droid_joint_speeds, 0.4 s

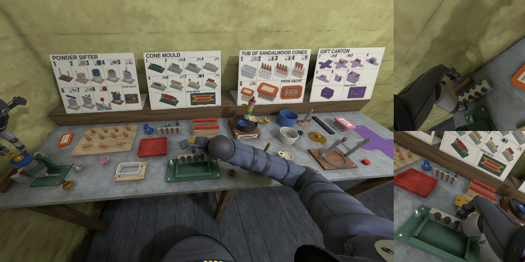R joints 45 31 -59 127 25 -91 77, 463 -34 72, 2 27 -96, 100 -2 1, 2, tips 13 38 124, 21 55 125, 4 55 125, -10 43 56, -22 42 51. L joints 87 67 -88 58 -128 89 -99, 518 691 128, -10 0 -99, 0 -100 0, 54, tips 15 -13 124, 24 -81 126, 6 -82 125, -10 -40 66, -21 -39 59. Torso joints 617. Base. Camera 131 -8 551, 71 -7 -70, -10 -100 0

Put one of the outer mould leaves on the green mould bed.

[-0.05, 0.01, -0.01, -0.04, -0.04, 0.08, -0.01, 1.00, 0.000, 0.000, 0.000, 0.000, 0.000, 0.000, 0.000, 0.000, 0.000, 0.000, 0.000, 0.000, 0.000, 0.000, 0.000, 0.00, 0.00, 0.00, 0.00, 0.00, 0.00, 0.00, 0.44, 0.000, 0.000, 0.000, 0.000, 0.000, 0.000, 0.000, 0.000, 0.000, 0.000, 0.000, 0.000, 0.000, 0.000, 0.000, 0.000, 0.000, 0.000, 0.000]
